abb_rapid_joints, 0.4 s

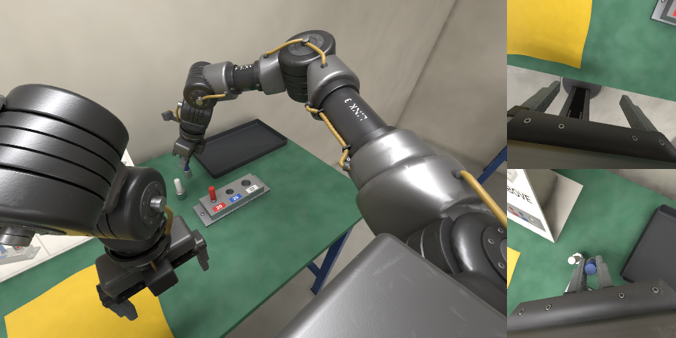R joints 104 27 -116 79 -51 10 107, 684 -209 119, 29 23 -93, 63 -78 0, 18. L joints 122 -7 -95 123 -64 22 -137, 315 -32 204, 0 0 -100, 0 -100 0, 110. Torso joints 704. Base. Camera 116 -51 586, 59 -45 -67, -61 -79 0
T_ROB_R: MoveAbsJ [103.9,27.3,-116.4,78.7,-50.9,10.3,106.8], vmax, fine, tool0;
T_ROB_R: g_MoveTo 17.5;
T_ROB_L: MoveAbsJ [122.4,-6.5,-95.4,122.5,-64.1,22.0,-137.4], vmax, fine, tool0;
T_ROB_L: g_MoveTo 110.0;
Set_torso [703.7];
Set_base [0.0,0.0,0.0];

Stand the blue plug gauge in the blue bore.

T_ROB_R: MoveAbsJ [109.8,42.1,-118.9,97.1,-50.6,11.8,94.4], vmax, fine, tool0;
T_ROB_R: g_MoveTo 0.5;
T_ROB_L: MoveAbsJ [122.5,-6.6,-95.5,122.5,-64.1,22.0,-137.4], vmax, fine, tool0;
